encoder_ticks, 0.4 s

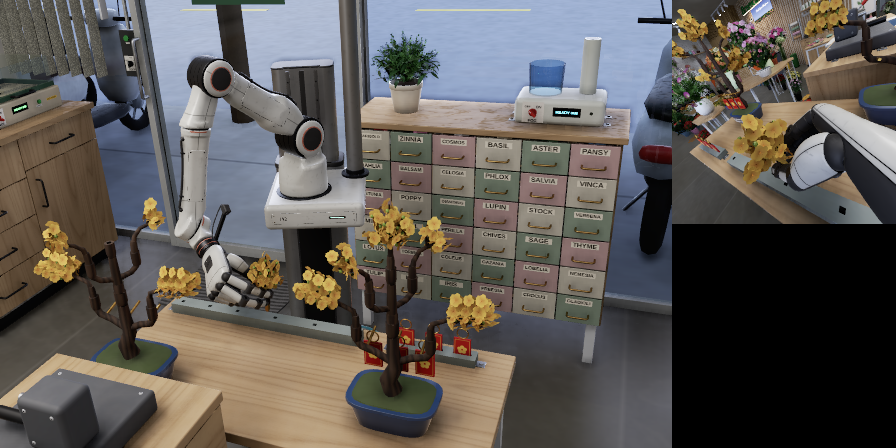R joints 46 44 125 -73 -75 102, 489 -75 108, 8 82 -56, 99 -10 0, 6, tips 22 50 177, 33 75 177, 9 80 178, -14 61 79, -31 59 72. Torso joints 574. Base. Camera 2027 240 1033, -90 -7 -43, -5 100 -6
2573,2544,3467,1218,1198,3204,6,22,50,177,33,75,177,9,80,178,-14,61,79,-31,59,72,574,0,0,2048

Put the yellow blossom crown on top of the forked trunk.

2622,2469,3433,1204,1207,3345,0,24,89,160,30,63,172,8,59,167,-14,62,79,-31,59,72,574,0,0,2048
